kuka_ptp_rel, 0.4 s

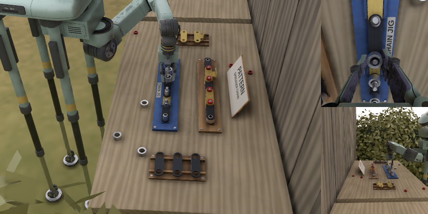R joints -71 100 69 138 67 97 11, 526 -2 60, 0 0 -100, -99 -15 0, 31. Torso joints 618. Base. Camera 777 -1319 1125, -16 71 -68, 98 21 -1

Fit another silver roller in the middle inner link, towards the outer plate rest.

PTP_REL {A1 -0.08, A2 -0.59, A3 1.45, A4 0.66, A5 1.42, A6 -0.69, A7 -0.13}
GRIP(20.0)
